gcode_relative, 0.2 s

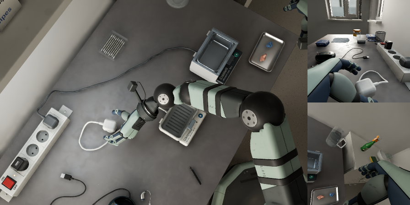R 559 60 292, 0 0 -100, 100 0 0, 81, tips 13 -10 103, 18 89 104, 3 90 105, -11 90 102. L 454 578 68, 32 69 -65, 90 -44 -1, 69, tips 13 1 104, 20 -80 105, 5 -80 106, -8 -34 56. Camera 258 506 1037, 24 -7 -97, -23 -97 1

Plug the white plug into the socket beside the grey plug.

T2 G91 G1 X1.6 Y4.0 Z-8.0
